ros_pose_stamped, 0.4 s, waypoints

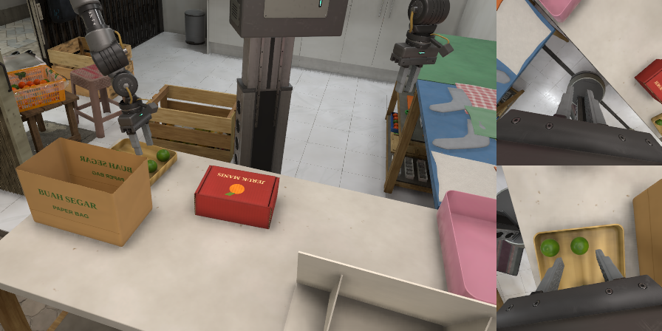R 242 -505 864, 18 18 -97, 87 -49 7, 60. L 459 220 1122, 0 0 -100, 2 -100 0, 22. Base. Camera 1322 -483 1533, -79 24 -57, 25 97 6
right_pose: {position: {x: 0.2425, y: -0.5054, z: 0.8641}, orientation: {x: -0.855, y: -0.502, z: -0.121, w: 0.032}}
right_gripper: {position: 0.0604}
left_pose: {position: {x: 0.4585, y: 0.2205, z: 1.1223}, orientation: {x: -1.000, y: -0.012, z: -0.001, w: 0.000}}
left_gripper: {position: 0.0223}
base: {forward: 0.0000, left: 0.0000, turn_left: 0.000}

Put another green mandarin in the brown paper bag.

right_pose: {position: {x: 0.2582, y: -0.4917, z: 0.7911}, orientation: {x: -0.855, y: -0.503, z: -0.121, w: 0.032}}
left_pose: {position: {x: 0.4587, y: 0.2205, z: 1.1222}, orientation: {x: -1.000, y: -0.012, z: -0.001, w: 0.000}}
base: {forward: -0.0001, left: 0.0000, turn_left: 0.000}
